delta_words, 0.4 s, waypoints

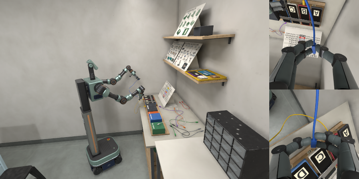R 17 880 1925, -12 85 51, 39 -44 81, 5, tips 0 -13 129, 12 8 130, -12 10 130. L 9 628 2121, 61 79 -7, -6 13 99, 3, tips 0 10 145, 12 -10 146, -12 -10 147. Base. Camera 1800, -3 35 93, 100 8 0

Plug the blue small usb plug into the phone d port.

R left 2 down 19 near 48 tipnear 15 ccw 15 tipright 13 close 5t500511493i500492496m500490495 L left 27 down 93 away 7 tipaway 1 ccw 8 tipleft 15 close 3t500487494i500510496m500511495 B500500500
